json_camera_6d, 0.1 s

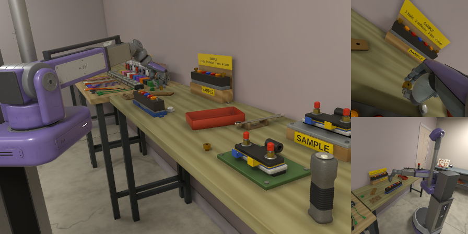R -76 -161 1522, 9 95 29, 97 -14 18, 15, tips 15 33 121, 24 63 123, 6 63 123, -8 28 65, -17 31 57. Base. Camera 387, -8 -95 -29
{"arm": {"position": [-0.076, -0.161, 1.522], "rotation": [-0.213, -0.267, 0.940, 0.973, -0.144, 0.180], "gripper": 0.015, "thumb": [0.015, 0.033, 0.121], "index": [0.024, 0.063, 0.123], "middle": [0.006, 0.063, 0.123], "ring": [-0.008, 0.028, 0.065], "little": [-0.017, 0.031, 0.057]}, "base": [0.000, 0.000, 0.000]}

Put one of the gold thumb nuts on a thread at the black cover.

{"arm": {"position": [-0.122, -0.172, 1.550], "rotation": [-0.075, -0.283, 0.956, 0.993, -0.105, 0.047], "gripper": 0.000, "thumb": [0.016, 0.049, 0.116], "index": [0.022, 0.055, 0.121], "middle": [0.006, 0.054, 0.120], "ring": [-0.008, 0.028, 0.063], "little": [-0.017, 0.031, 0.057]}, "base": [0.000, 0.000, 0.000]}
